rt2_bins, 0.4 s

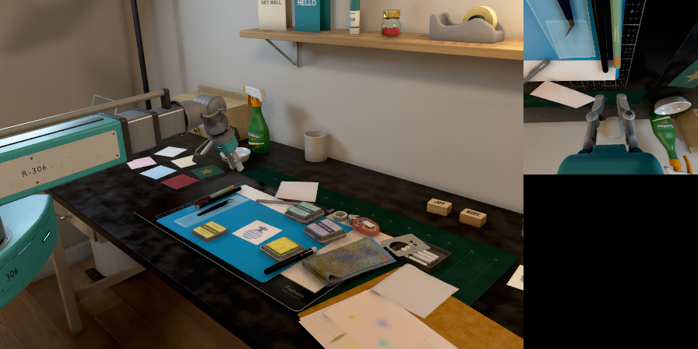R 484 526 84, 25 29 -92, -74 67 1, 17. Camera 632 -720 570, -6 92 -38, 100 4 -5

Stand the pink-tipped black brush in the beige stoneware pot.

0 128 129 121 129 127 128 193
